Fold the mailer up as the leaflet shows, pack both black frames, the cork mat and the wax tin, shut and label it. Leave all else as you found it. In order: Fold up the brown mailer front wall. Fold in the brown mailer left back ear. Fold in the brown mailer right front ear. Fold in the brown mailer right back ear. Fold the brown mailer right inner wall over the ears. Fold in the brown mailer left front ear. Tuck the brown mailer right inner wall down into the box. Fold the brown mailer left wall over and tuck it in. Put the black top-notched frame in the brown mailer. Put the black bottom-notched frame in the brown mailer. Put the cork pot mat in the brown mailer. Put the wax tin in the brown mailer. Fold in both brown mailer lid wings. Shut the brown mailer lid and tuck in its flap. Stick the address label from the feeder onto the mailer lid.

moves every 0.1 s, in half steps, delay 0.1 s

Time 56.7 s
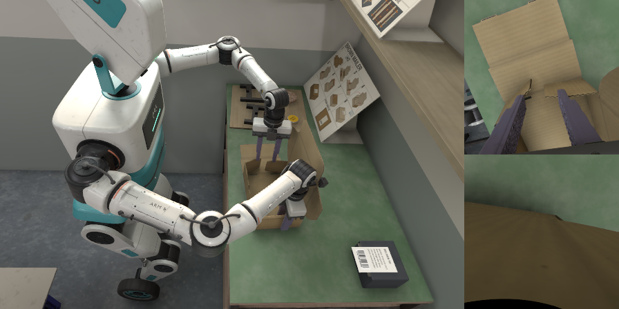C549 R557721369500600500511500401020e498653323 L545708429501600493600499492049e506638498

hold
R502500503
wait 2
R502510503
R503518501
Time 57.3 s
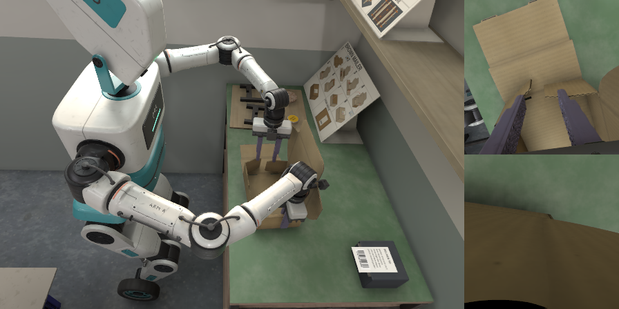C549 R557721368500600499510499401009e498653323 L545708429501600493600499492049e506638498

R503522498
R502528496
R503534493
R502538492
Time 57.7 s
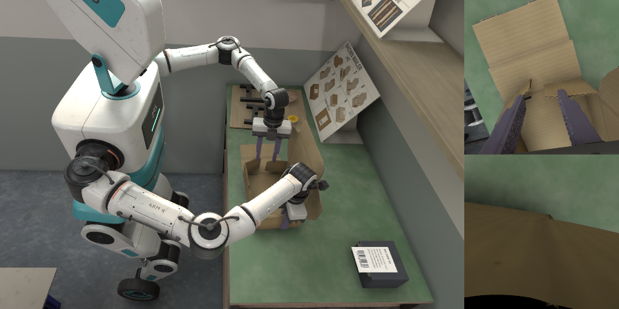C549 R557722368500600500511500401009e498653323 L545708429501600492600498492049e506638498

hold
hold
hold
L499504503
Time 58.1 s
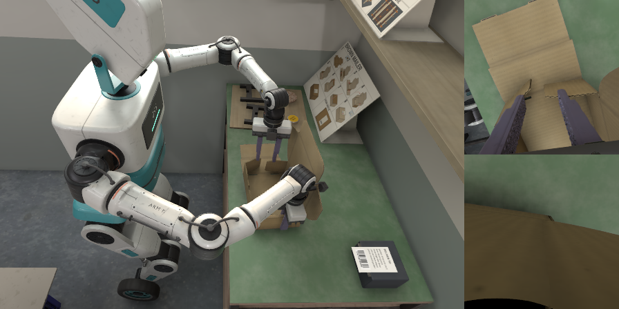C549 R557723368501600500511500401009e497654323 L545708429501600492600498492050e506638498

R500524493 L498484501
L496466490
L495456477500500500490
L491466454500502500500
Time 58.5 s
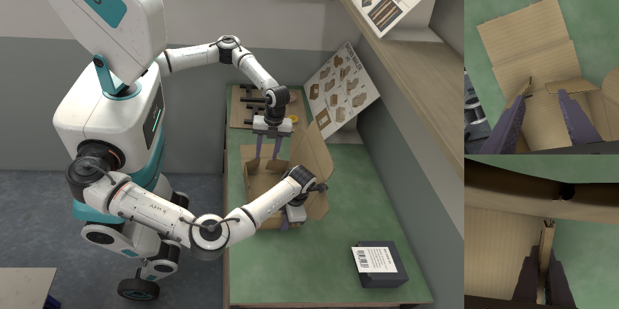C549 R557724368500600500511500401009e497654323 L544703427500600493600499492051e506635496

L486478431498506497479
L485490406491518482500
L488496392485530467488
L492500395479538461500
